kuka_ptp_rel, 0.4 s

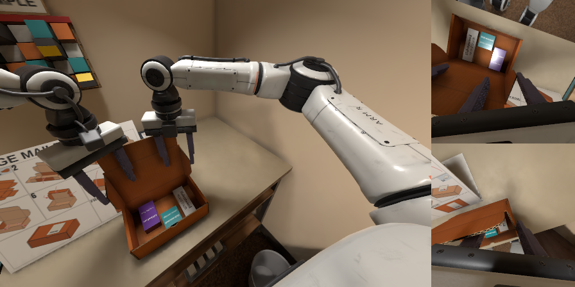R joints 103 21 -93 83 102 -93 80, 495 -78 1007, 0 0 -100, -31 -95 0, 68. L joints 128 18 -127 92 -52 70 91, 468 96 1008, 0 0 -100, -59 81 0, 68. Torso joints 356. Base. Camera 147 -38 1337, 71 -34 -62, -44 -90 0

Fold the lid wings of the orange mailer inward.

R: PTP_REL {A1 0.01, A2 5.76, A3 0.39, A4 5.44, A5 -0.29, A6 -0.45, A7 -0.23}
R: GRIP(67.6)
L: PTP_REL {A1 2.55, A2 4.98, A3 -1.30, A4 6.58, A5 -1.41, A6 -0.92, A7 0.78}
L: GRIP(68.1)
